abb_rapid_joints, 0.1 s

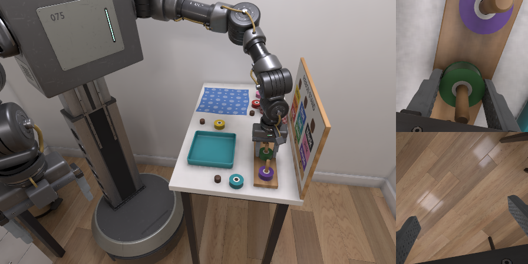R joints 111 44 -114 113 -76 10 157, 484 -315 1048, 0 0 -100, 0 100 0, 110. L joints 82 24 -118 61 -59 8 -105, 610 301 826, 0 0 -100, -83 -56 0, 49. Torso joints 807. Base. Camera 878 -301 1451, -55 54 -63, 73 68 -6
T_ROB_R: MoveAbsJ [110.6,43.9,-113.8,113.1,-75.8,10.0,157.4], vmax, fine, tool0;
T_ROB_R: g_MoveTo 110.0;
T_ROB_L: MoveAbsJ [81.7,23.8,-117.7,60.8,-58.8,7.5,-105.0], vmax, fine, tool0;
T_ROB_L: g_MoveTo 49.1;
Set_torso [806.9];
Set_base [0.0,0.0,0.0];

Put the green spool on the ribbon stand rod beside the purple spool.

T_ROB_L: MoveAbsJ [81.0,23.4,-117.9,59.8,-58.2,7.6,-105.3], vmax, fine, tool0;
T_ROB_L: g_MoveTo 45.5;
Set_base [0.2,0.0,0.0];
